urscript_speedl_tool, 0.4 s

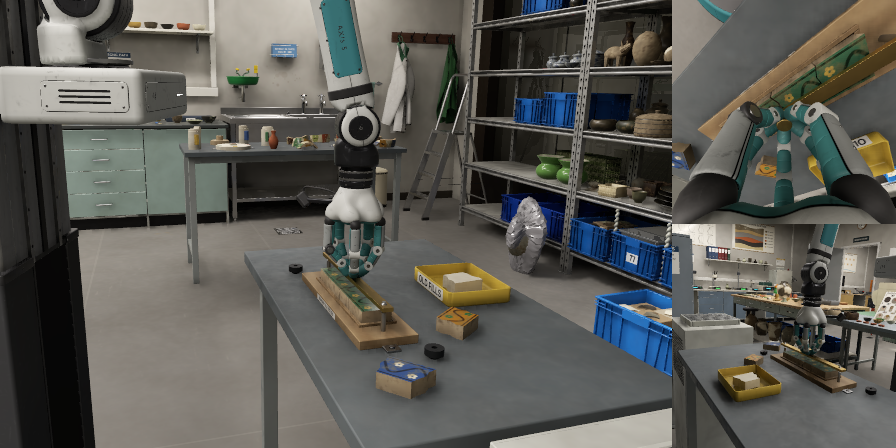R 37 322 1023, 0 100 0, 95 0 30, 10, tips 0 -13 146, 13 -4 146, 8 10 146, -7 10 146, -12 -4 146. Base. Camera 397, 0 23 97, 100 -2 0

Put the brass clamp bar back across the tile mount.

speedl(in_tool([0.001, -0.002, 0.022, 0.00, 0.00, 0.00]), a=5)
rq_move(255)
set_thumb([0.000, 0.000, 0.000])
set_index([0.000, 0.000, 0.000])
set_middle([0.000, 0.000, 0.000])
set_ring([0.000, 0.000, 0.000])
set_little([0.000, 0.000, 0.000])
set_base([0.000, 0.000, 0.000])
